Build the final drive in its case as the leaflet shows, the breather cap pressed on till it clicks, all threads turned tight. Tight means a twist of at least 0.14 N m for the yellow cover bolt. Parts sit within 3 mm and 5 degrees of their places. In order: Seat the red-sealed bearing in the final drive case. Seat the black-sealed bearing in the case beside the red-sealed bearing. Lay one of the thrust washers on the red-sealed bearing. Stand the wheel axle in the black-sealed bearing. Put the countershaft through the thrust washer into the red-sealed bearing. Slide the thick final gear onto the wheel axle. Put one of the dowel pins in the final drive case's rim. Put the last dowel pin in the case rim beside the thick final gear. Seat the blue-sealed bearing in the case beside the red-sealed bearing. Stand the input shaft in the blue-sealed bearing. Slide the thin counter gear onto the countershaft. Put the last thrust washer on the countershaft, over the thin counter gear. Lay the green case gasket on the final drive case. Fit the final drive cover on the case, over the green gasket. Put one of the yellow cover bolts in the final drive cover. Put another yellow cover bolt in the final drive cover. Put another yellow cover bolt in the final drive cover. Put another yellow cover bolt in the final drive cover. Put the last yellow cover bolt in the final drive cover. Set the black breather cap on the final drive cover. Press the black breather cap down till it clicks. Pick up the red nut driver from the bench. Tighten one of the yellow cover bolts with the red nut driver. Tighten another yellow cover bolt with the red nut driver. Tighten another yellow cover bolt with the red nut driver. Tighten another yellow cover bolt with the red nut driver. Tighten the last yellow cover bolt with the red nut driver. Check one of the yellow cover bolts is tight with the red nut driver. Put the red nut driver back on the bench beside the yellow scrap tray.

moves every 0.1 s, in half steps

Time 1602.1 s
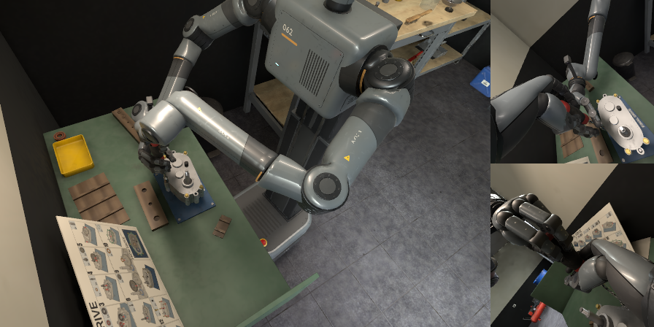C555 R464683373584500445445501416005t517537624i524558625m506557625r486557621e476654491 L459669376500600500551500414017t518468622i525437623m506430624r487459558e552627323

L500500502502576498500t500503500i500497500m500499500
L500500502502536500500t499505500i500495500m500498500
L502500500500508500500t499506500i500495500m500497500r500500501
L504500500500496500500t500507500i500495500m500495500r500500501
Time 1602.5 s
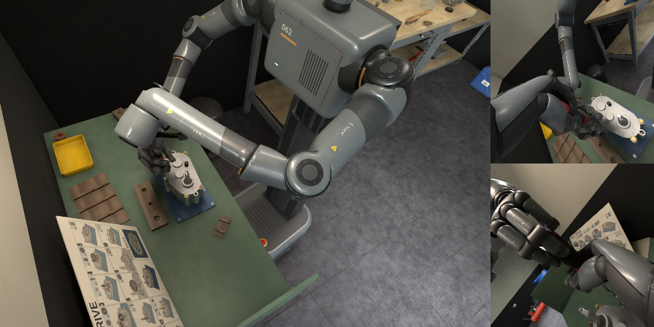C555 R464683373584500445445501416004t517537624i524557625m506557625r486557621e476654491 L459669376500600501518501402025t518472622i525432623m506428624r487459560e545625328

L502500498500464500500t500511501i501491501m500493500r500500503
L500500498498424498500t499510501i501492501m500495500r500500504
L500500500500402498500t499508501i501493501r500500504e559518460
L502500502500396500500r500500503e554544480
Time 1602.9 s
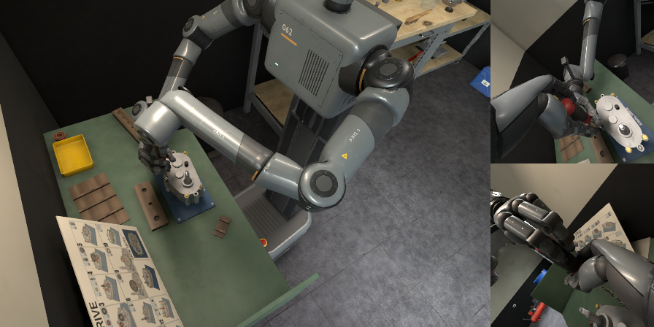C555 R464683373584500445445501416004t517537624i524557625m506557625r486557621e476654491 L459669376501600500561499421044t517483623i526423624m506421624r487459564e553627322

L504500502500394502500r500500502
L500500504500392502500t500498500i500500501r500500502
L498500504500392502500t500492500i499506500m500506500
L498500502498392502500t500488500i499512500m500511500
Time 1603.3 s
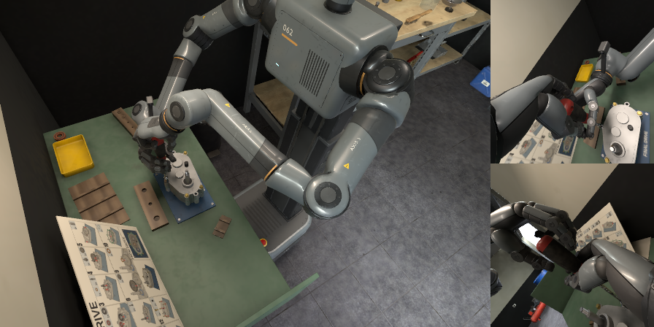C555 R464683373584500445445500416004t517537624i524557625m506557625r486557621e476654491 L459669376501600501599499489043t517482623i526423625m506422624r487460567e557637324

L498500500498420502500i499512499m500512500
L498498500498464502500t500497500i499506500m500505500
Lt500502500i500501500m500502500
L502500498t501496499i500503499m500502499r500500499
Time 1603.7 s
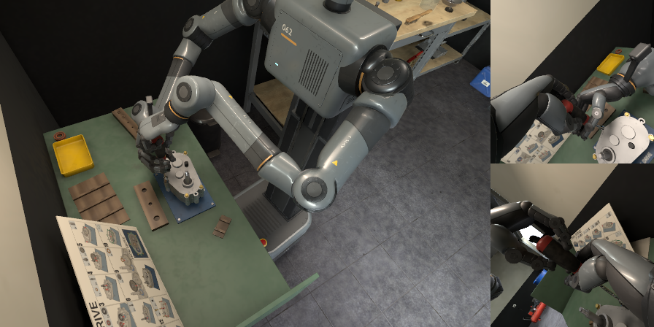C555 R464683373584500445445500416004t517537624i524557625m506557625r486557621e476654491 L459669376500600501597500525026t517475624i525433625m506432624r487459567e554640328

Lt501491498i500505499m500504499r500500497
Lt500501500i500502500m500502500r500501500
Lt500498500m500501500
L500500502500530498500t500493499i500504499m500503499r500500499
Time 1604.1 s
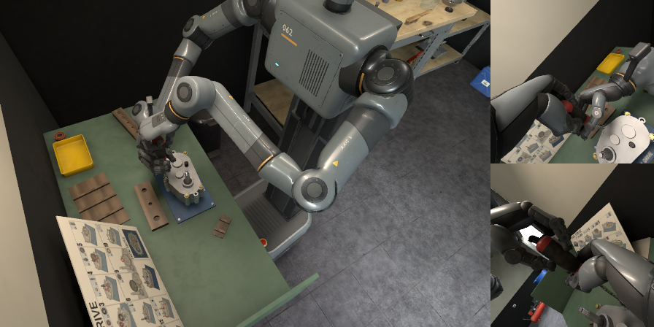C555 R464683373584500445445501416004t517537624i524557625m506557625r486557621e476654491 L459669376500600500597500525025t517475623i525434625m506433624r487460566e554640328

L500500500500576498500t501486497i500506498m500505498r500500497
L500500496500604500500
L500500496502608502500t501489497i500506498m500506498r500500497
L500502496502606500500i500504499r500500497
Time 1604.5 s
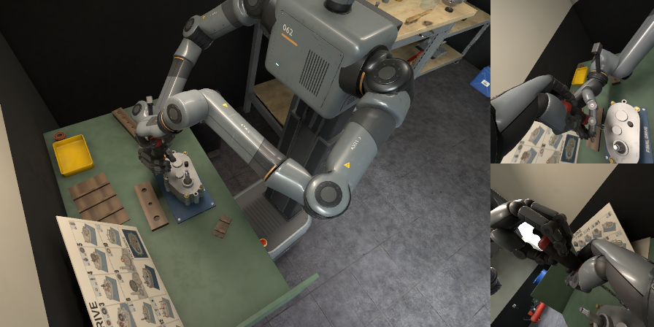C555 R464683372584501445445501416005t517537624i524558625m506557625r486557621e476654491 L459669376500600499591499459016t518469622i525438623m506433624r487460563e557633322

L498500498502606500500
L498500500502608500500t500497499i500501500m500503499r500500499
L498502500502608498500t499500500i500499500m500499500r500500502
L498502500502580498500t499502500i500497500m500499500
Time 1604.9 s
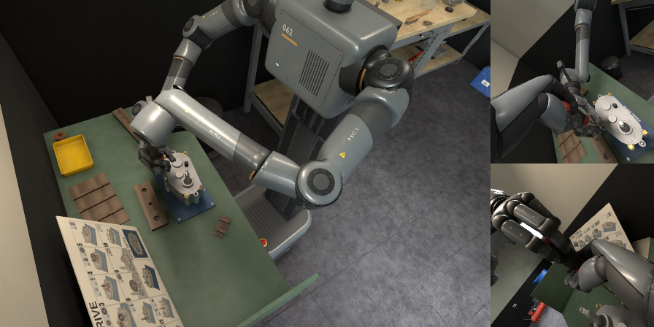C555 R464683373584500445445501416005t517537624i524558625m506557625r486557621e476654491 L459669376500600500534500406017t519469622i525439623m506432624r487460561e548626326

L500502500502538500500t499503500i500496500m500499499
Lt499504501i501494501m500498500r500500501
L504500500500498500500t499507501i501492501m500494500r500500502
L502498500500468500500t499512501i501488501m500489500r500500502
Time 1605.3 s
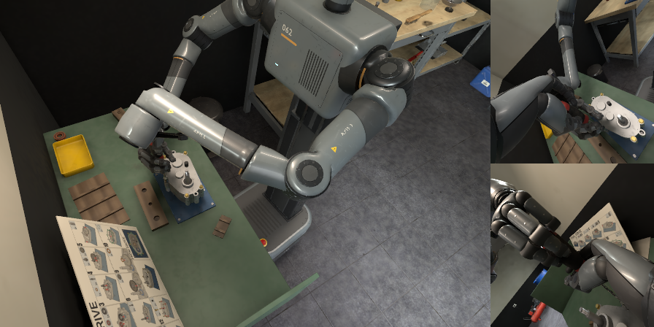C555 R464683373584500445445501416004t517537624i524557625m506557625r486557621e476654491 L459669376500600501519501402027t518474623i525432624m506429624r487460564e545626328

L500500500500426498500m500493500r500500503
L500500500500402498500t499508500i501493500
L502500502500398500500i500497500e552536478
L502500502500396502500e540556499
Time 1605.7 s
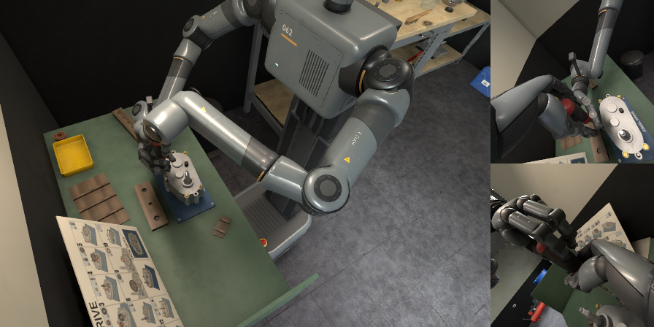C555 R464683373584500445445501416004t517537624i524557625m506557625r486557621e476654491 L459669376501600500574499433046t517484623i526422624m506421624r487460566e555630322

L500500504500392502500
L498500504500392502500t500498500
L498500504498392500500t500493500i500502500m500502500r500500499
L498498502498414502500t500498500r500499500
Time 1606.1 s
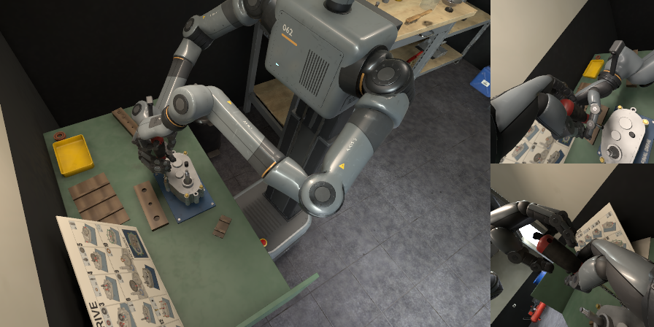C555 R464683373584500445445500416004t517537624i524557625m506557625r486557621e476654491 L459669376501600501600499508044t517483623i526422624m506422624r487460566e556640327

L500498500498458502500t500497500i500501500
Lt500493499i500504500m500504499r500500499
Lt500501500i500501500m500501500r500500501
L500500498500500500500
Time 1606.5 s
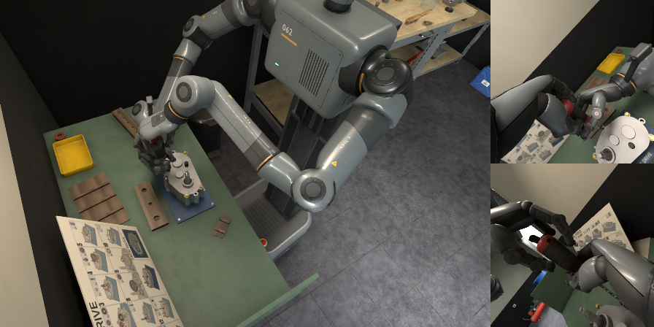C555 R464683373584500445445500416004t517537624i524557625m506557625r486557621e476654491 L459669376500600501597500526035t517477623i526426624m506425624r487460566e554641330

Lr500500501
L500500502
hold
hold
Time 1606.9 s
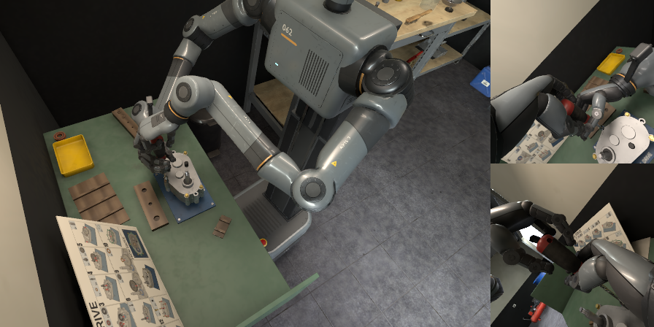C555 R464683373584500445445500416004t517537624i524557625m506557625r486557621e476654491 L458669376500600501597500526041t517482623i526425624m506424624r487460567e554642330

L502500498500538500500
L502500496500574500500
L502498494500588500500
L502498496500582500500
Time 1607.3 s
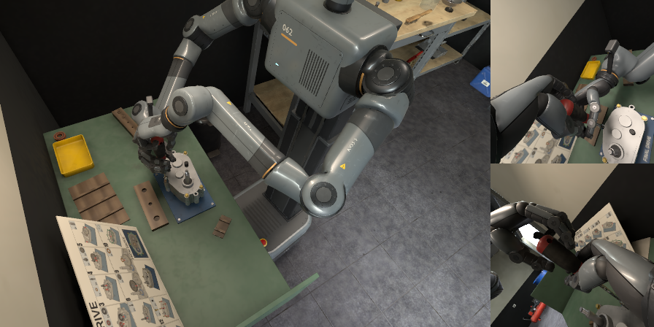C555 R464683373584500445445500416004t517537624i524557625m506557625r486557621e476654491 L459669376501600500598499482041t517482623i526425624m506424624r487460567e558638324

L500498498502550502500
L498498502502518502500
L500498502
hold
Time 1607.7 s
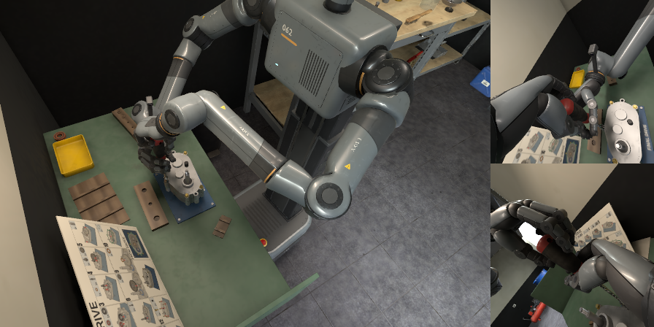C555 R464683373584500445445501416004t517537624i524557625m506557625r486557621e476654491 L459669376500600500592500461041t517482623i526425624m506424624r487460567e558635322

hold
hold
hold
L500502498
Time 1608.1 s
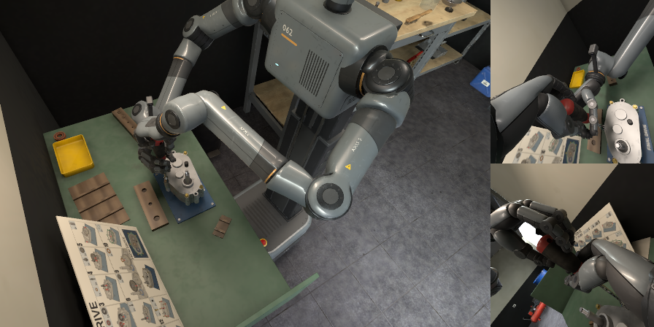C555 R464683373584500445445501416004t517537624i524557625m506557625r486557621e476654491 L459669376500600500592500461041t517482623i526425624m506424624r487460567e558635322

hold
L502500500
hold
hold
Lt500494500i500505500m500505500
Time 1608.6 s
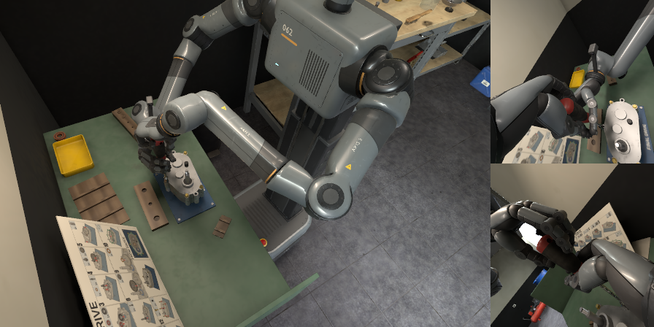C555 R464683373584500445445501416004t517537624i524557625m506557625r486557621e476654491 L459669376500600500592500461041t517482623i526425624m506424624r487460567e559636322

L498500502500506500500t500489500i499510500m500511500
L498500502500528500500t500488500i499511500m500511500
L500498500500552500500t500490500i499511500m500512500
L500498498500562500500t500499500i500499500m500500499
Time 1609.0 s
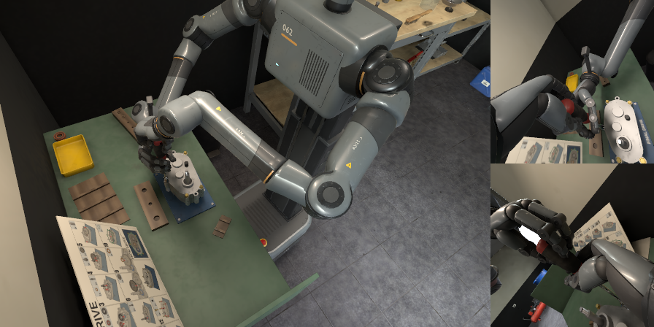C555 R464683373584500445445500416004t517537624i524557625m506557625r486557621e476654491 L459669376500600500582500443025t517475624i525434625m506433625r487460567e557633322

L500500498500564500500t501492498i500500499m500501498r500500498
L502502500500564498500t501483495i499509497m500508497r500500497
L500500502500560500500t501483495
L500500502500538500500r500500497
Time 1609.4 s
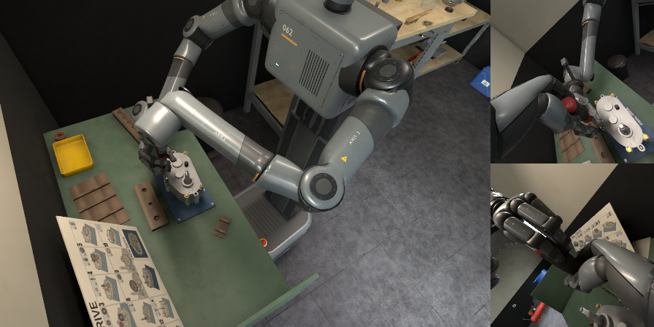C555 R464683373584500445445501416005t517536624i524557625m506557625r486557621e476654491 L459669376500600500547501412016t517468623i525434624m506437624r487460564e551629324

Lr500500497
Rt500501499 Lm500505498
Lr500500497
Rt500502499 L502502498t502489497i499508498m500504498
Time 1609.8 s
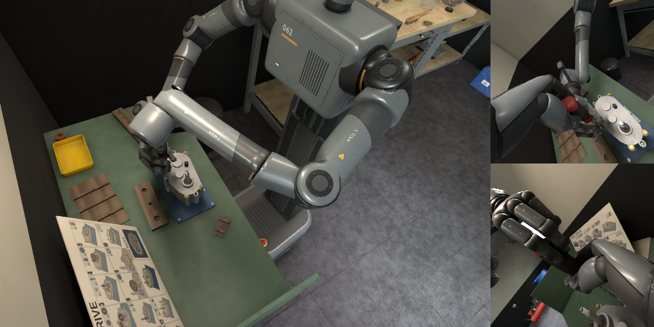C555 R464683373584500445445500416005t517535624i524557625m506557625r486557621e476654491 L459669376500600500542501409017t516469623i525434625m506438624r487460561e550629325

Lt501496499i500503499m500501499r500500501
L500502498t500499500i500501500m500499500
Rt500503499 Lt500501500i500500499m500499500
Lt500501500i500499500m500498500
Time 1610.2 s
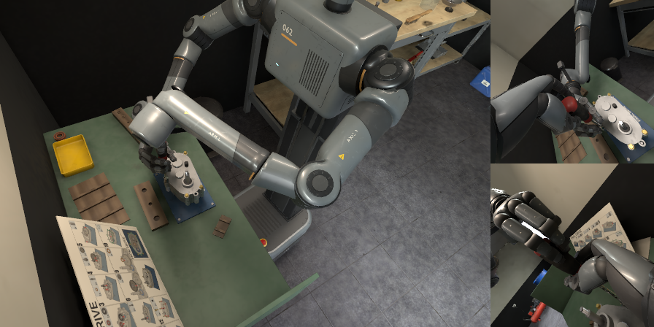C555 R464683373584500445445500416006t517535624i524557625m506557625r486557621e476654491 L459669376500600500542500409021t516471623i526431625m506436624r487460562e550629325

Lt500501500m500498500
Rt500503500 Lt501505500i500497500m500492500r500500501
Rt500503500 Lt501511500i501492499m500487500r500500503
Rt500503500 Lt501512500i501492499m500486500r500500503
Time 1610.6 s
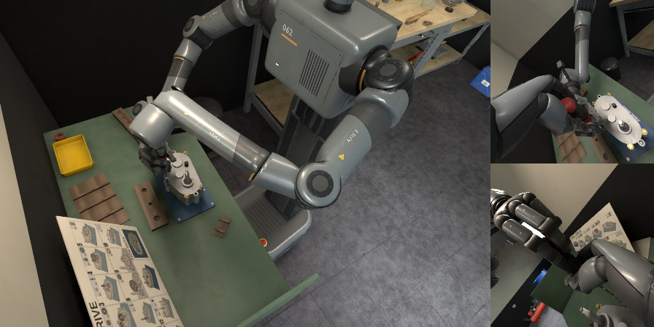C555 R464683373584500445445500416005t517536624i524557625m506557625r486557621e476654491 L459669376500600500542500409028t516475623i526429625m506431624r487460563e550629325

Rt500501500 Lt500506500i500496500m500492500r500500503
Rt500499500 Lm500499500
Li500502500m500503500
Lr500500501
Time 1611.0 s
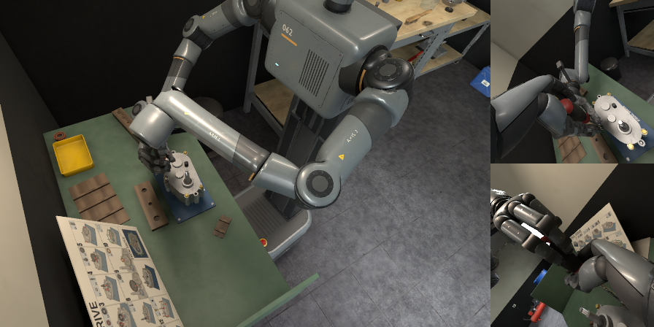C555 R464683373584500445445501416003t517537623i524557625m506557625r486557621e476654491 L459669376500600500542500409043t517483623i526423625m506422624r487460566e550629325

Rt500499500 Li500501500
hold
hold
hold
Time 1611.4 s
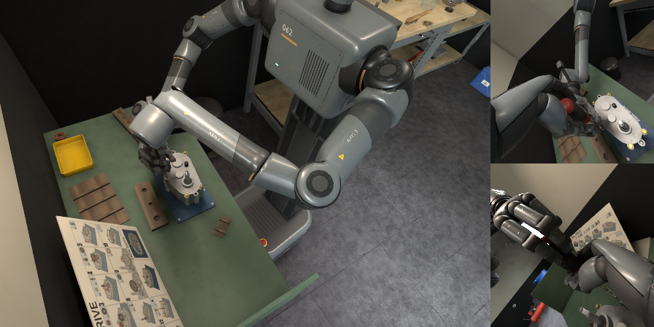C555 R464683373584500445445501416004t517537623i524557625m506557625r486557621e476654491 L459669376500600500542500409042t517483623i526424625m506424624r487460567e550629325

hold
L500498502
hold
hold
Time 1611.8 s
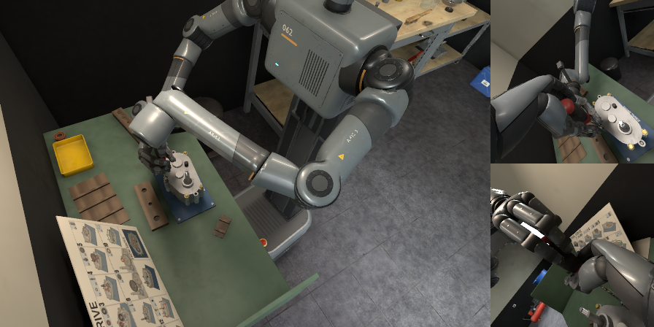C555 R464683373584500445445501416004t517537623i524557625m506557625r486557621e476654491 L459669376500600500542500409042t517483623i526424625m506424624r487460567e550629325

hold
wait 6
L500502500500458500500
L500502502500416500500
L502500502500402500500
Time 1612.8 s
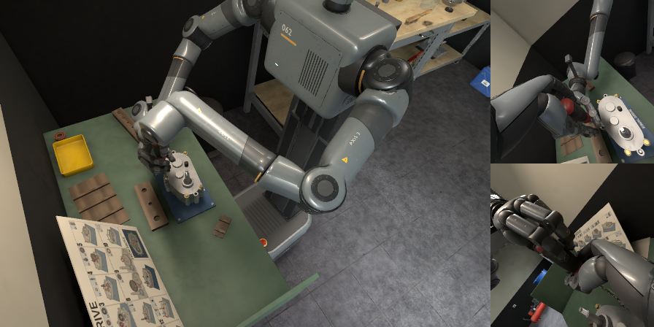C555 R464683373584500445445501416004t517537623i524557625m506557625r486557621e476654491 L458669376501600500568500426042t517483623i526424625m506424624r487460567e555630322

L502498502500402500500
L502500502500400502500
L498500504500400502500
L498500504500400502500
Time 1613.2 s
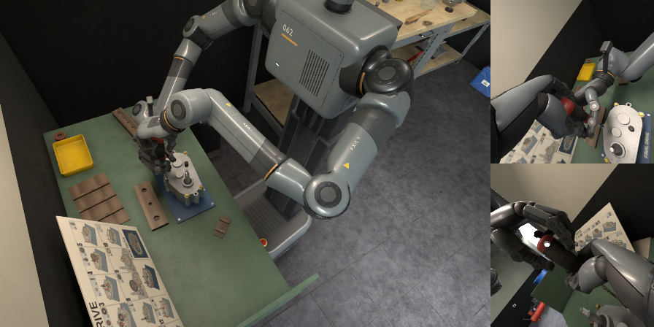C555 R464683373584500445445500416004t517537623i524557625m506557625r486557621e476654491 L459669376501600501600499492042t517483623i526424625m506424624r487460567e557636324

L498500502498406500500t500498500i500503500m500502500
L500500500498442500500t500496500i500505500m500504500
Lt500496500
Lt500496500i500505500m500504500
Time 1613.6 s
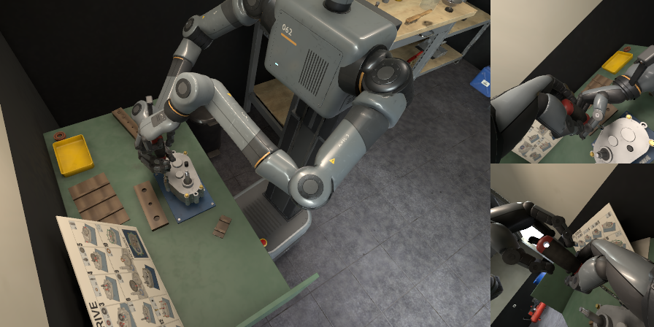C555 R464683373584500445445500416004t517537623i524557625m506557625r486557621e476654491 L458669376500600501594499535035t517480623i526428625m506427624r487460567e552640330

L502498498500504500500t500496500i500504500m500504500
L500498500500506500500m500504500
L500500500500512500500t500496500
L500500500500550500500i500502500m500501500r500500499
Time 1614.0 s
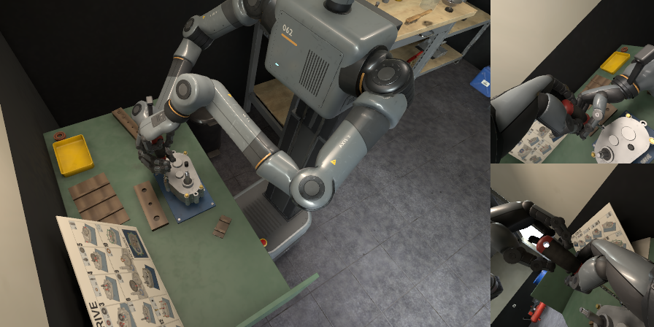C555 R464683373584500445445501416004t517537623i524557625m506557625r486557621e476654491 L459669376500600501595499530029t517477624i525431625m506431624r487460567e553640329

L502500500500590500500t501492498i500504499m500502499r500500497
L502500496500606500500t501487497i499508498m500506498
L502500496502608500500i500506498r500500497
L500500498502606500500i500506499m500506499r500500497
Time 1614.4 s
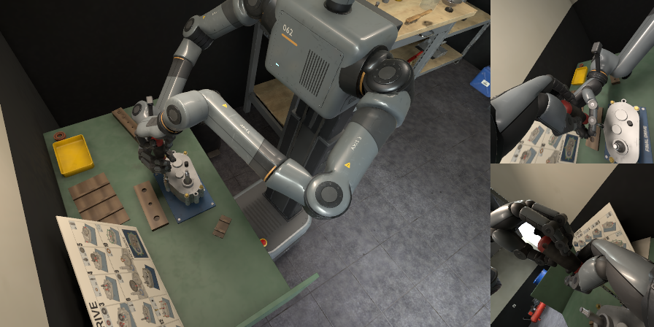C555 R464683372584501445445501416004t517536623i524557625m506557625r486557621e476654491 L459669376501600500591499459023t517473623i525434624m506432624r487460564e557633322

L498500500502604500500t500491498r500500497
L498500500502606500500m500505499r500500497
L500500500502608500500t500492498i500504499r500500497
L500498500502580500500t500494499m500504499
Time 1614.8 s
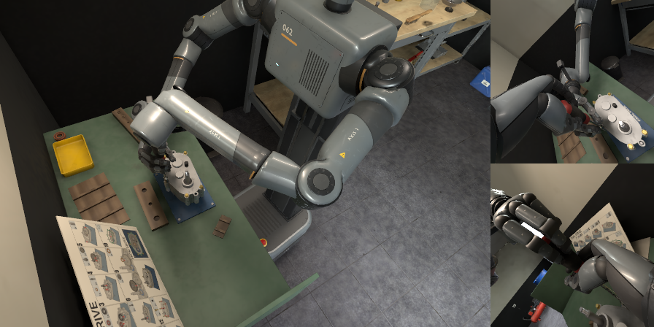C555 R464683373584500445445501416004t517536623i524557625m506557625r486557621e476654491 L459669376500600500534500406024t517474623i525434624m506432624r487460560e548626325

L500498502502536500500t500495499i500503499m500503499r500499498
Lt500496499
L504498500500502498500t500497500i500501500m500502500r500499499
Lr500500501
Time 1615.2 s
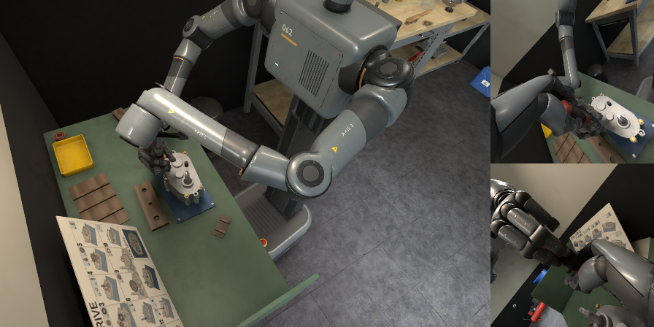C555 R464683373584500445445500416004t517536623i524557625m506557625r486557621e476654491 L459669376500600500519500402026t517475623i525434624m506431624r487459558e545625328

hold
Lt500498499m500501499r500500501
L498500500500502500500t500500499i500501500m500500499r500500499
Lt500501500i500499500m500499500
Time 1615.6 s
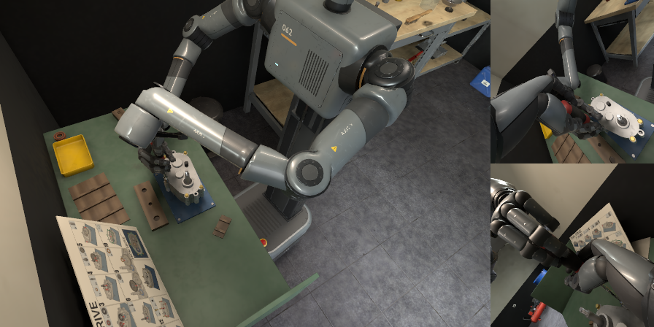C555 R464683373584500445445501416004t517536623i524557625m506557625r486557621e476654491 L459669376500600500518500402027t517476623i525433625m506431625r487459559e544625328

L500500500500498500500t500502500i500498500m500498500
L500500500500468500500t500502500i500497500m500497500
L500500498500426500500t500503500i500496500m500496500
L502500498500402500500t500505500i501493500m500495500r500501504
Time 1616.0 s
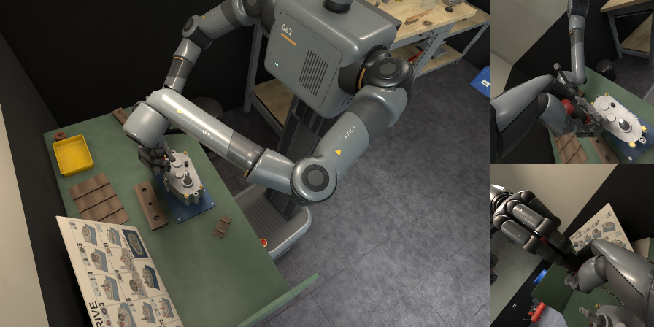C555 R464683373584500445445501416004t517536623i524557625m506557625r486557621e476654491 L458669376501600500535500406031t517477623i526431625m506429625r487459558e549627325

L506500502500398502500r500501505e554536476
L504500504500396502500r500501506e540552497
L500500504500394502500i500498500r500500505
L498500504500392500500t500501500
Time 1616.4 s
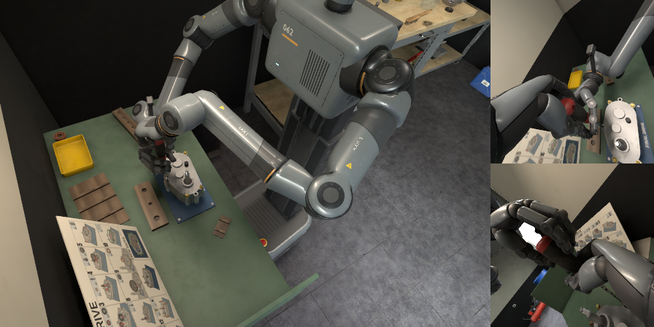C555 R464683373584501445445500416004t517536623i524557625m506557625r486557621e476654491 L459669376501600501594499467041t517482623i526425625m506424625r487460564e558635323

L498500502498392500500r500500502
L498500500498416502500r500500501
L500500500498458502500r500500501
hold
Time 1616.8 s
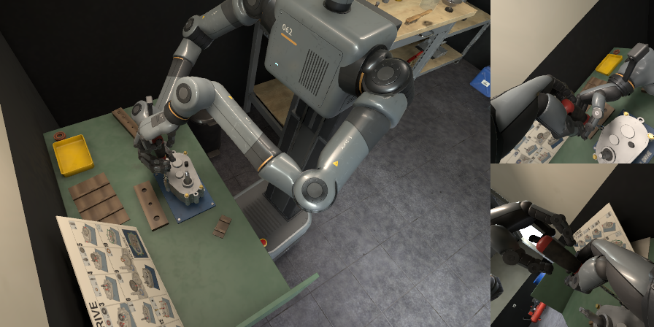C555 R464683373584500445445500416004t517536623i524557625m506557625r486557621e476654491 L459669376500600501597500525042t517482623i526424625m506424625r487460566e554641329

L500500498
hold
L500500500500492500500
L500500500500476500500
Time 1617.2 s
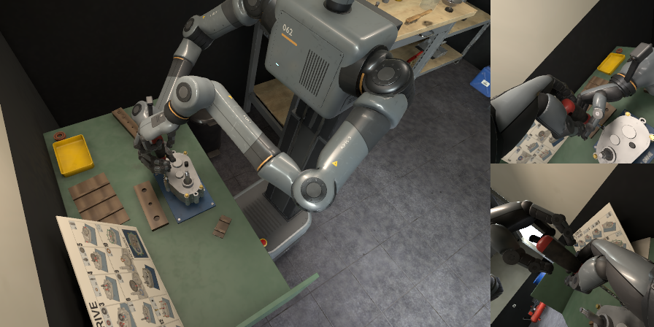C555 R464683373584500445445501416004t517536623i524557625m506557625r486557621e476654491 L459669376500600500597500526042t517482623i526424625m506424625r487460567e554641329

L502500500500474500500t500495500i500505500m500505500
hold
Li499505500m500505500
L500500498500504500500t500496500i500505500m500505500
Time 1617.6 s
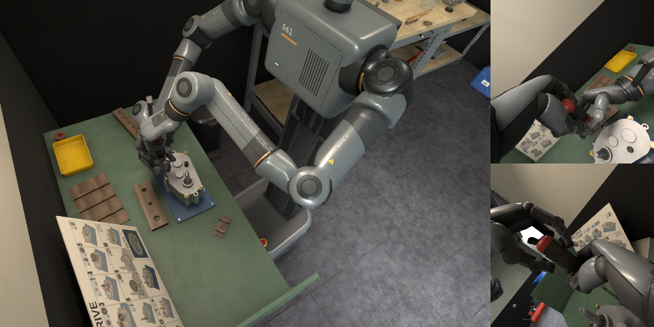C555 R464683373584500445445500416004t517536623i524557625m506557625r486557621e476654491 L459669376500600501592500538033t517478623i526429625m506429625r487460567e552642331

Lt500497500
L500500500500504500500t500497500
L500500502500530500500t500497499i500503499m500502499
L500500500500574500500t501492499i500505499m500504499r500500497
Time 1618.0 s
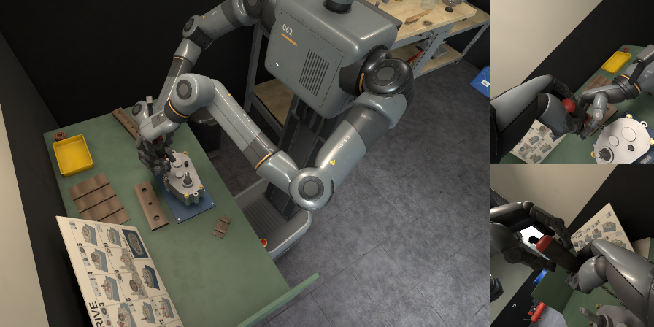C555 R464683373584500445445500416004t517536623i524557625m506557625r486557621e476654491 L459669376500600501596500528027t517475623i525432625m506433624r487460567e554641330

L502500498500604500500t501489497i499507498m500505498
L502500496500612500500t501489498r500500497
L502500496502610500500t500493498m500503499r500500497
L498500498502606500500t500497500i500503500m500501500r500500497
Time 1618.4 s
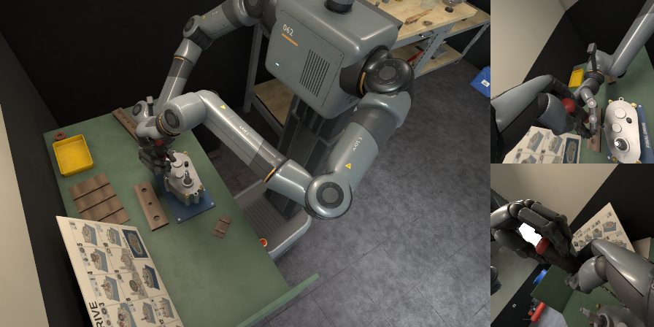C555 R464683372584501445445501416004t517536624i524557625m506557625r486557621e476654491 L459669376501600500587499451019t517471622i525434624m506436623r487460563e557633322

L498500500502606500500t500498500i500502500r500500499
L498500500502608500500t500499500i500501500m500501500r500500501
L500500500502600500500t500499500i500500499m500500499r500500502
L500500502502562500500t500499499i500499499m500499499
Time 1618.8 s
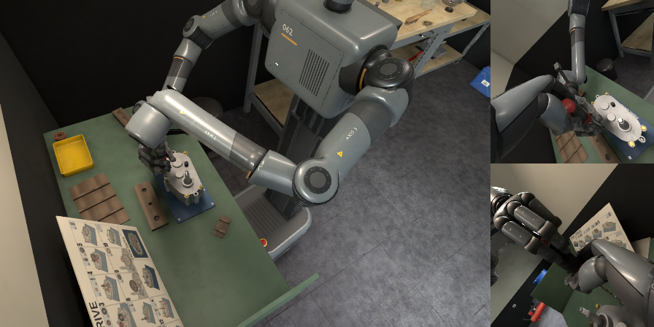C555 R464683373584500445445501416004t517536624i524557625m506557625r486557621e476654491 L459669376500600500528500404023t517474623i525433624m506435624r487460563e547627327

L500500502502512498500t500500499i500499500m500498500
L502500500500454498500t500501499i500498500m500497500
L504500498498410500500t500506500i501494500m500492500r500500501
L506500498500394500500t501508501i501493500m500492501r500500502e561526462
